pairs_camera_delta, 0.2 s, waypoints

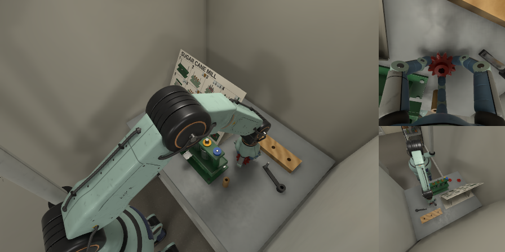R 237 138 839, 8 57 82, 47 70 -53, 45, tips 0 -31 146, 26 15 146, -27 15 146. Base. Camera 1659, -7 -57 -82

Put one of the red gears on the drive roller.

position x=-7 y=-28 z=-38 rotation rx=-0.5 ry=-0.6 rz=-0.1 grip=-15 thumb thumb_x=+0 thumb_y=+11 thumb_z=-4 index index_x=-15 index_y=-9 index_z=-7 middle middle_x=+16 middle_y=-9 middle_z=-7 | base forward=+0 left=+0 turn_left=+0.0
